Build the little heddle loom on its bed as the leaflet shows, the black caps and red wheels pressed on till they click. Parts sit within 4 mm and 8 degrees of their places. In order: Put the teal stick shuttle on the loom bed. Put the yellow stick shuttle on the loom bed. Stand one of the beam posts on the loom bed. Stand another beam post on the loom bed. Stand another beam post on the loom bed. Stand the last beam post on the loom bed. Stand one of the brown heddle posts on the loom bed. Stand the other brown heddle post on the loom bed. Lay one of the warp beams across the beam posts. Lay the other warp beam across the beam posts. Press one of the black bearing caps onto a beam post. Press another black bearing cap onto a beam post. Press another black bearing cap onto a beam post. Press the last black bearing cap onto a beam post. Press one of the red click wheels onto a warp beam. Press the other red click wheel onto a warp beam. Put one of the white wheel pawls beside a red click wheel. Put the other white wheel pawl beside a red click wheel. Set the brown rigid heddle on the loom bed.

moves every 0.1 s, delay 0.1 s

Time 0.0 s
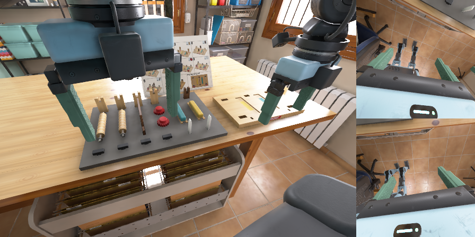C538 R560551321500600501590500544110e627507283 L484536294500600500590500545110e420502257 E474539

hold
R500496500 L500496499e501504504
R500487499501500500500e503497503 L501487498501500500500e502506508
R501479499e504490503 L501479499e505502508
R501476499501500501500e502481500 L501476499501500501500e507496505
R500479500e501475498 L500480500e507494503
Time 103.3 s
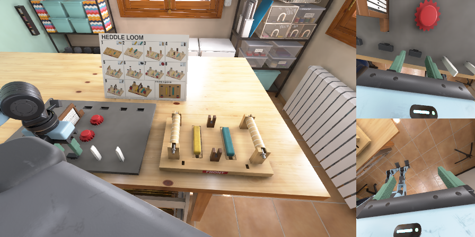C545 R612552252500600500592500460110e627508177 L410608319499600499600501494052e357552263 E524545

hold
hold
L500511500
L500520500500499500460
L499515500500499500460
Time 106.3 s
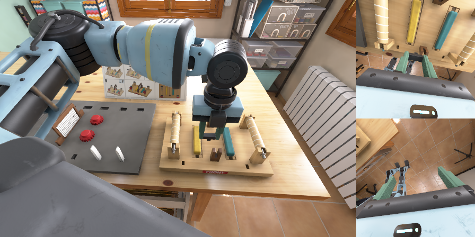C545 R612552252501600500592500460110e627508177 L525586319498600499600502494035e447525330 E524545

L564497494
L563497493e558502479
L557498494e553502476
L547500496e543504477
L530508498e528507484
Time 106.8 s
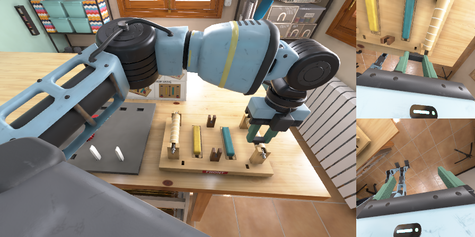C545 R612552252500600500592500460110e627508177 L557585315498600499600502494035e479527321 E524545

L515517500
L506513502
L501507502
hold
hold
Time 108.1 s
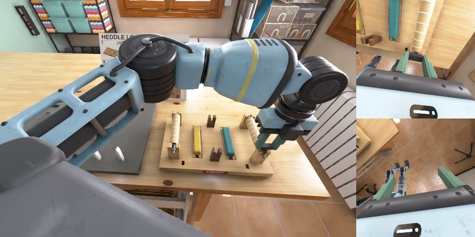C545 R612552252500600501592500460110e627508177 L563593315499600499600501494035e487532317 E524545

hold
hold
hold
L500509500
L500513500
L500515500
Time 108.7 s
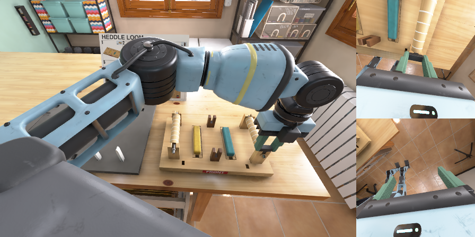C545 R613552252500600501592500460110e627508177 L564594315499600499600501494035e487533317 E524545

hold
L500508501
L500501501
L500498501
hold
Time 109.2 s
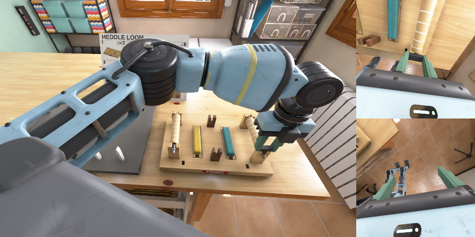C545 R612552252500600500592500460110e627508177 L563594315499600499600501494035e487534317 E524545

L500500500
L500503500
hold
hold
L500502501500500500517
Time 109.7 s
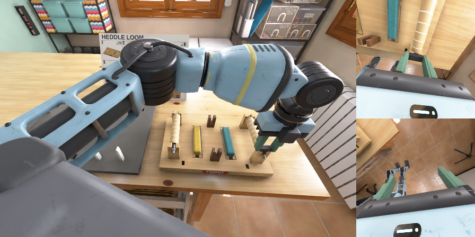C545 R612552252500600501592500460110e627508177 L563594315499600499600501494035e487534317 E524545

hold
hold
L500501500
L499493500
L496480501e497485500
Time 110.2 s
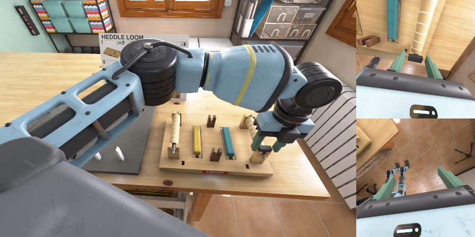C545 R612552252500600501592500460110e627508177 L563595315499600499600501494052e487534317 E524545

L486472505501500500500
L469472513502500500500
L454483519502500500500
L445495524502500500500
L440505525502500500500e442496521
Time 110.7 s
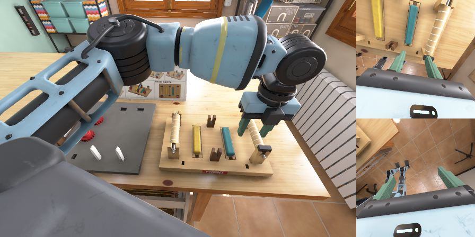C545 R612552252500600501592500460110e627508177 L548583321499600502600501494052e475526323 E524545

L438508524502500500500e439497517
L439507522502500500500e439500512
L437508521502500501500e439503507
L437507519503500501500
L437508516503500500500
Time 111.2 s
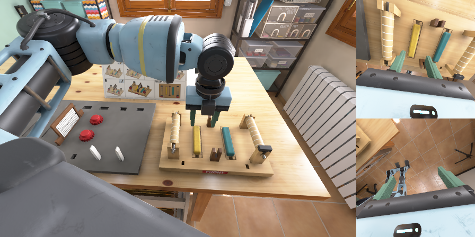C545 R612552252500600501592500460110e627509177 L515587333500600507600501494052e442525331 E524545

L436509514502500500500
L436508512502500501500e438507487
L435508509503499501500e438507481
L435508506503499500500e438509475
L435508503503500500500
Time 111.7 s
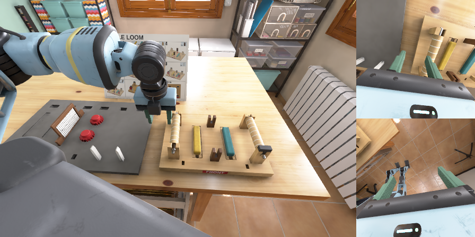C545 R612552252500600501592500460110e627508177 L481591339500599512600500495052e408530325 E524545

L434508499
L435507496502500501500
L436508493503500501500
L436508490503500501500
L436508488503500500500
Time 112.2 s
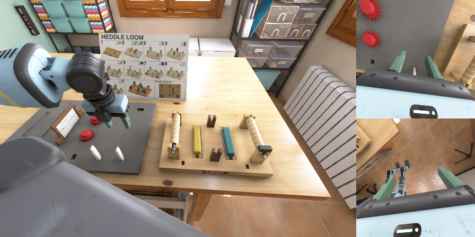C545 R612552252500600501592500460110e627508177 L446595336500599517600501494052e376539303 E524545

L437508486503500500500
L437508483e470525428
Re499498500 L438507481502499501500e480527426
L438507480503499500500e488525424
L441507480503500500500e495520427
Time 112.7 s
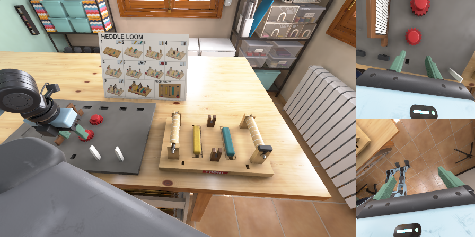C545 R612552252500600501592500460110e627508177 L412599327501598522600500494052e358552266 E524545

L445508480502500501500e502516438
L458510485
L475516492
L489517497
L496509499
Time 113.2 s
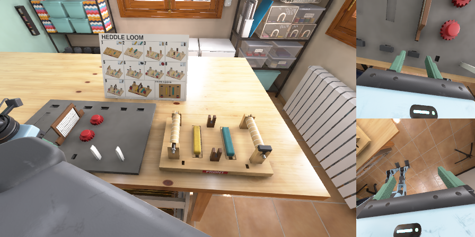C545 R612552252500600501592500460110e627508177 L391605320501597524600501494052e358559238 E524545

L499503499
L500501500
hold
hold
hold
L500512500e501505499
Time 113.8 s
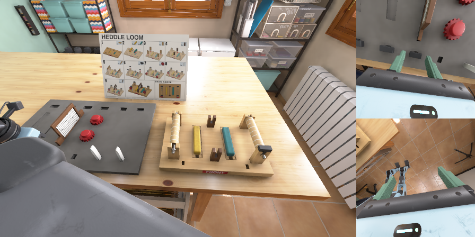C545 R612552252500600501592500460110e627508177 L390607320501597524600501494052e358559236 E524545

L500521501501500499460
L500516501501500500460
L500506500500500500460
L501501500500500500464
L501499500
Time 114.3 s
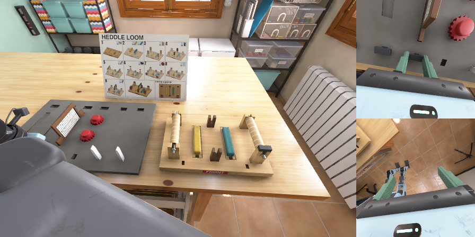C545 R612552252500600501592500460110e627508177 L390613320501597525600500495035e359561236 E524545

L501486500
L503471501e499498505
L514460505e497496518
L528456512e495492536
L544468519e495485553
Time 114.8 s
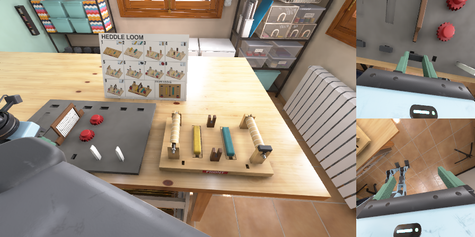C545 R612552252500600501592500460110e627508177 L394600322501597525600501495035e358559239 E524545

L556484524e500482567
L561493526e506479572
L563496525
L564495524
L564496523
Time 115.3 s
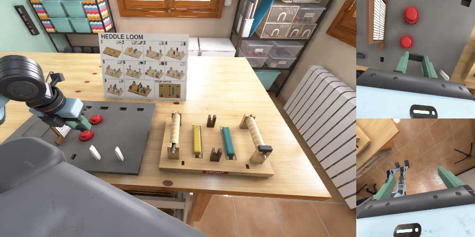C545 R612551251500600500592500460110e627508176 L424592334500597525600501495035e360549273 E524545

L564496522
L565496520e544477561
L565496518e551476555
L566495517
L567495515
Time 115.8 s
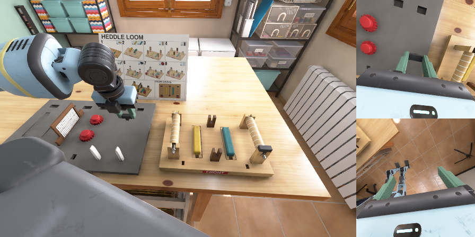C545 R612552252501600500592500460110e627508177 L459590345500597525600501495035e382536309 E524545

L567496513
L566496511e561488529
L566495508e563489523
L568494507e565492518
L568495505e565495512
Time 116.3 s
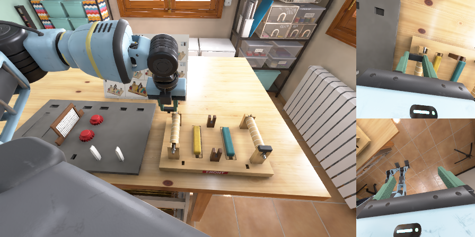C545 R612552252501600500592500460110e627508177 L495588352500597525600501495035e415529328 E524545

L568496503e564496506
L568496502e566499501
L567496501e565500495
L567495500
L567495499
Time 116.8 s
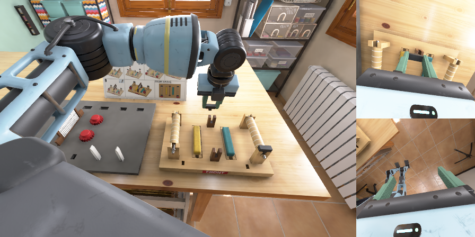C545 R612552252501600500592500460110e627508177 L531586353500597525600501495035e452528330 E524545

L565497497
L558497497
L550497499
L534505500
L519515500
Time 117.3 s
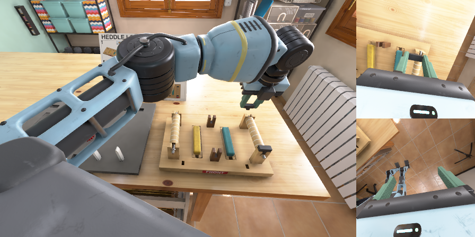C545 R612552252501600500592500460110e627508177 L562585352500597525600501495035e486532317 E524545

L507515502
L501508502
hold
hold
hold
L499503501
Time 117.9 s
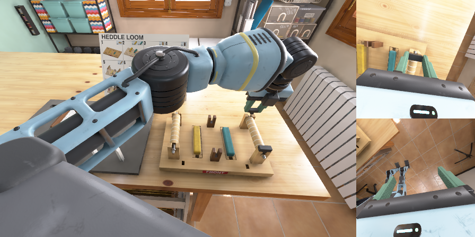C545 R612552252500600501592500460110e627508177 L566589352500597526600501495035e492536314 E524545

L499507502499500500500e499500500
L499512501
L500512500
L500509500
hold
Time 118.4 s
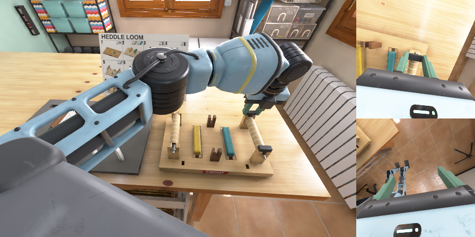C545 R612552252500600501592500460110e627508177 L565593352500597525600501495035e492537314 E524545

hold
hold
L500508501
L500512500
L500514500
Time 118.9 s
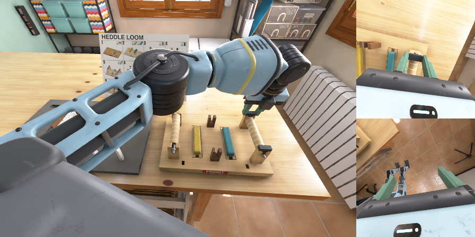C545 R612552252500600501592500460110e627508177 L565594353501597525600501495035e492537314 E524545

hold
L500507501
L500500501
L500497501
hold
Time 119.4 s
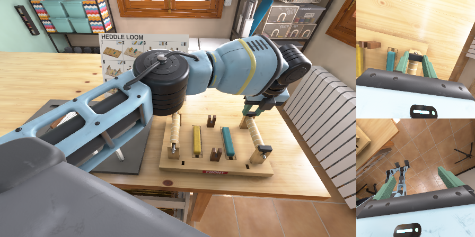C545 R612552252500600500592500460110e627508177 L565594352500597525600501495035e492537314 E524545

L499499500
L500503500
L500504501
hold
hold
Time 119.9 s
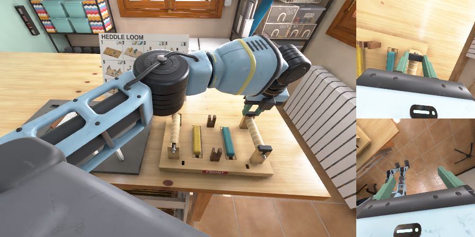C545 R612552252500600501592500460110e627508177 L565594352501597525600501495035e492537314 E524545

hold
hold
L500502501500500500517
hold
hold
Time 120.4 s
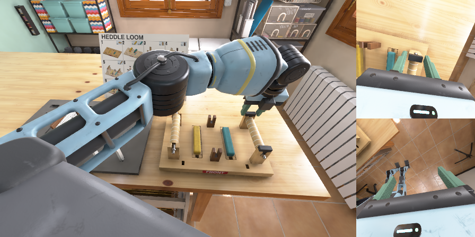C545 R612552252500600501592500460110e627508177 L565594353500597525600501495051e492538314 E524545

hold
L499492499
L499480499
L491476498
L476481496499500500500
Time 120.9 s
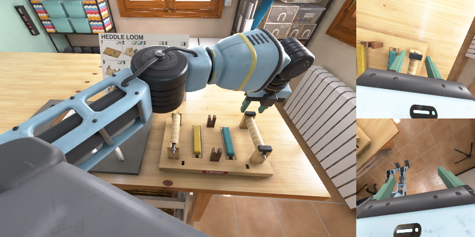C545 R612552252500600501592500460110e627508177 L565589352501597525600501494052e492536314 E524545

L460490495e453484528
L450497494498500500500e444486528
L444501492497500500500
L439502490497500500500
L434503489497500501500
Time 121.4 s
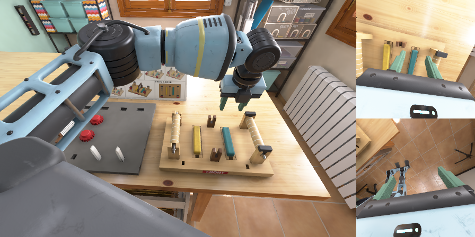C545 R612552252500600501592500460110e627508177 L541585349501597522600500494052e468529326 E524545

L432503490496500501500e434497510
L431503490e432497504
L432503490497500501500e433501499
L432503489496500501500e432503493
L432503489496499501500
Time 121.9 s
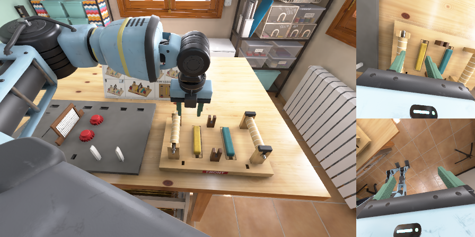C545 R612552252500600501592500460110e627508176 L505586343501598518600500494052e431528331 E524545

L432501490497499501500
L431504489497500501500
L431503489497500500500
L432502490497500500500
L431502490496500501500
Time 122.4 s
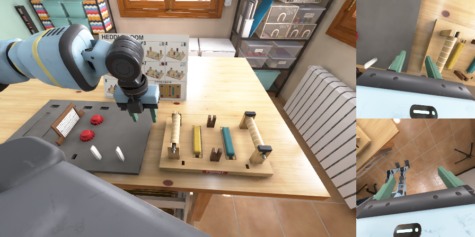C545 R613552252500600501592500460110e627508177 L469588337501599513600500495052e396533320 E524545

L431503489
L431503489497500501500
L432502490497500501500
L433502490497500501500
L432503489497500501500e471521442
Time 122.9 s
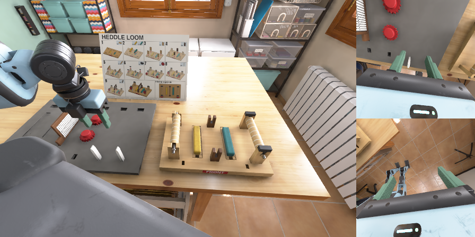C545 R613552252500600501592500460110e627508177 L432589331500600508600500494052e368542292 E524545

L431503489497500501500e478523444
L432502489497500501500e486521448
L432501490497500501500
L432504490497500501500e494500457
L433506491497499501500e495491459
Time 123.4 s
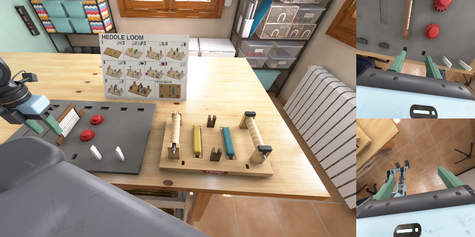C545 R612552252500600501592500460110e627508177 L396590325500600502600500494052e357552263 E524545

L437517491497499501500e497493465
L446529493e500501476
L466538496499500501500
L485540498
L496524501
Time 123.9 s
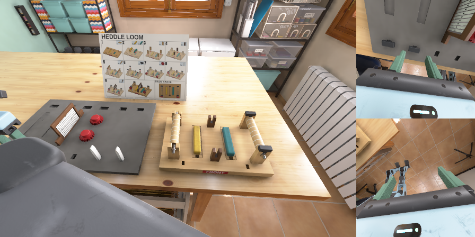C545 R612552252500600500592500460110e627508177 L371603320500600498600500495052e356551246 E524545

L499510501
hold
hold
L500502500
L500512500
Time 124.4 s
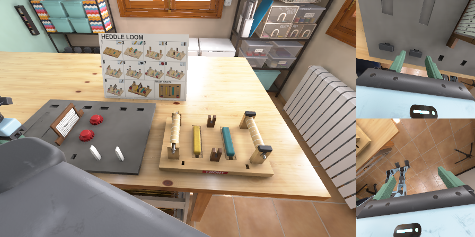C545 R612552252500600501592500460110e627508177 L370607321499600499600501495052e356550246 E524545

L500522500500500500460e500503500
L500517500500500500460e500504500
L499506500500500500460
L500502500500500500490
L500499500500500500490
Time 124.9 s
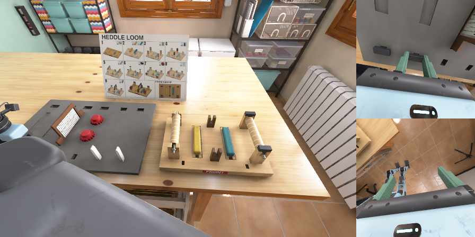C545 R612552252500600501592500460110e627508177 L370614321499600499600501495035e356552247 E524545

L500487500500500500490
L501471501
L509454502e500498505
L521446505e500499515
L537453510e500492526
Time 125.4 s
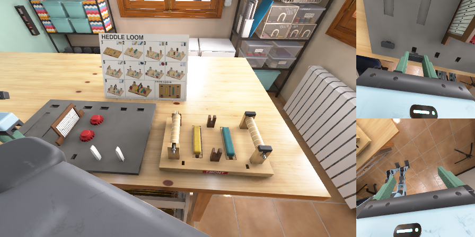C545 R612552252500600500592500460110e627508177 L372599321499600499600501495035e356550247 E524545

L552466514e500484534
L561483516
L565493517
L566498517
L566498517
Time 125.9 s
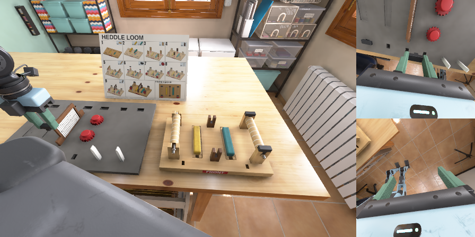C545 R612552252500600500592500460110e627508177 L402587330498600499600501495035e358545266 E524545

L565498517
L565498517
L566498518
L566498518e539494555
L565498517e543491550
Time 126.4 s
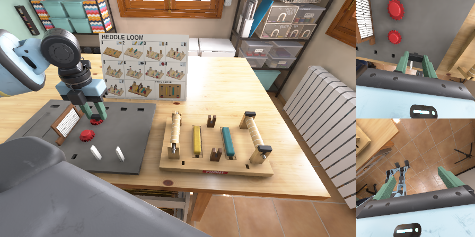C545 R612552252501600500592500460110e627508177 L437586339499600498600501495035e371542297 E524545

L564498517e546492545
L564498517e551493541
L565498517e555494537
L565499517e557495532
L565499517e559496527
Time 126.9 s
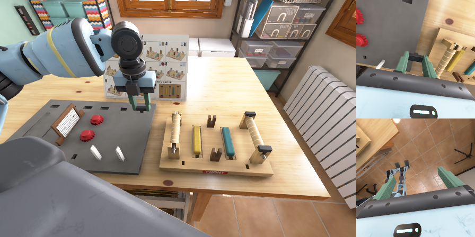C545 R612552252501600500592500460110e627508177 L472585349499600498600501495035e398538321 E524545

L559498516e556496520
L550500513
L533509509
L516517505
L505514503
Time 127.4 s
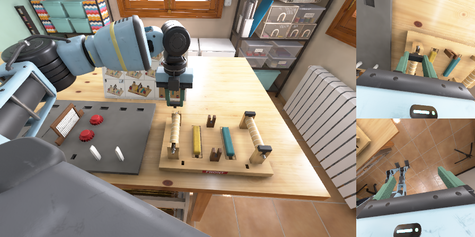C545 R612552252500600500592500460110e626508177 L497587355498600499600502495035e424537331 E524545

L500506501
hold
L500501500
hold
hold
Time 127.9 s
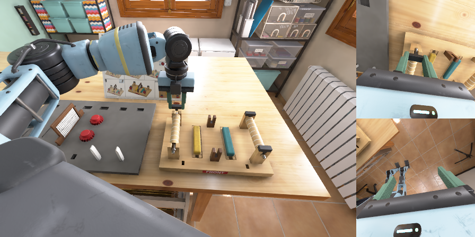C545 R612552252500600501592500460110e627508177 L498590356499600499600501495035e426539332 E524545

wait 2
L500503500500501500500
L500507500
L500512500
L500513500
L500509500
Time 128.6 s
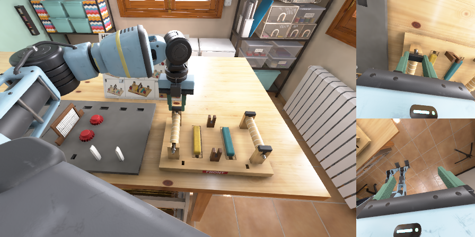C545 R612552252500600501592500460110e627508177 L498593355499600499600501494035e426541332 E524545

hold
hold
hold
L500507500
L500512500
L500514500
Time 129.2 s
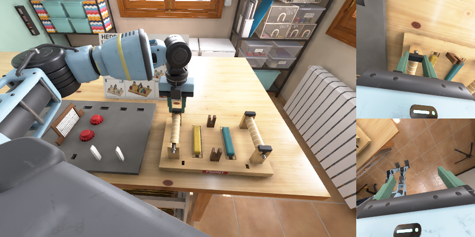C545 R612552252500600501592500460110e627508177 L498594356499600499600501494035e426542332 E524545

hold
L500507501
L500500501
L500497501
L500497500
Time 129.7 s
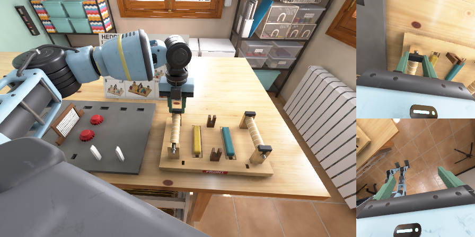C545 R612552252500600500592500460110e627508177 L498595355499600499600501494035e426542332 E524545

L500499500
L500503500
hold
hold
L500502500500500500517
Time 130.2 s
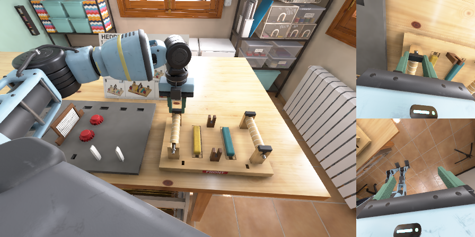C545 R612552252500600501592500460110e627508177 L498595355499600499600501494035e426542332 E524545

hold
hold
hold
L500497500e500495500
L499487500e499490499
